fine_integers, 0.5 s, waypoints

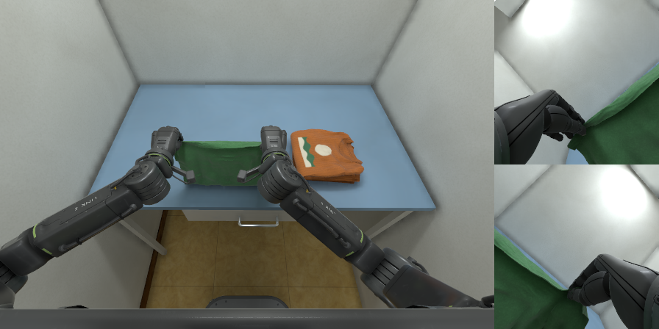R 538 -51 1034, 61 0 -79, 79 0 61, 0, tips 12 33 105, 14 43 105, 4 40 106, -10 38 102, -23 40 92. L 538 192 1032, 62 0 -79, -79 0 -62, 0, tips 12 -33 106, 17 -45 106, 4 -44 108, -10 -38 102, -24 -40 92. Base. Head 0 54. Camera 125 1 1499, 58 0 -82, 0 -100 0
53810,-5099,103428,18403,18481,6274,0,1164,3342,10479,1439,4257,10536,398,3979,10637,-1043,3845,10237,-2333,4021,9161,53850,19206,103228,-18401,18356,-6282,0,1182,-3308,10584,1661,-4470,10612,420,-4384,10759,-1042,-3828,10248,-2353,-3962,9191,0,0,0,-4,9512

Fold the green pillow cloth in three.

57430,-5104,99415,18411,18478,6282,0,1393,4992,9866,1612,3051,10058,419,3403,10315,-1043,3838,10236,-2339,4015,9160,57501,19222,99149,-18402,18362,-6258,20,1440,-5613,9818,1634,-3108,10099,421,-3405,10253,-1041,-3818,10245,-2344,-3958,9191,21,-7,0,0,9513
